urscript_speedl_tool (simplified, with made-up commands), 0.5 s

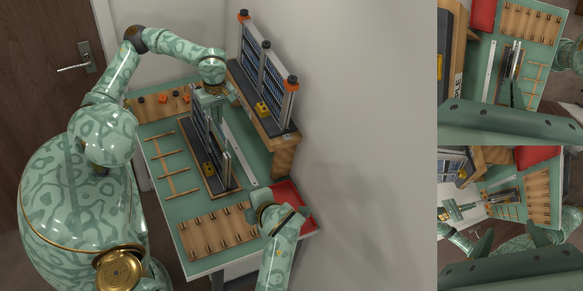R 89 934 541, -25 71 66, 26 70 -66, 69. L 4 994 875, 7 98 -17, -93 1 -36, 2. Base. Camera 1259, 1 79 61, 100 -1 0

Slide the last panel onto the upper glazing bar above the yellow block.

right: speedl(in_tool([0.000, 0.000, 0.000, 0.00, 0.00, 0.00]), a=5)
right: rq_move(95)
left: speedl(in_tool([-0.008, 0.001, 0.049, -0.01, 0.01, 0.00]), a=5)
left: rq_move(255)
set_base([0.000, 0.000, 0.000])
